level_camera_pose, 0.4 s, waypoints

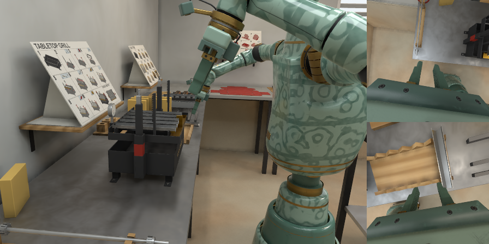R 69 370 1577, -33 94 3, 11 0 99, 46. L 30 96 622, -39 92 2, 20 7 98, 28. Base. Camera 484, 1 27 96, 100 -3 0
R517593644467594503511500599046 L507524406461592502520507598028 B500500500

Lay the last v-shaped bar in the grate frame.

R517604660468595504511500599046
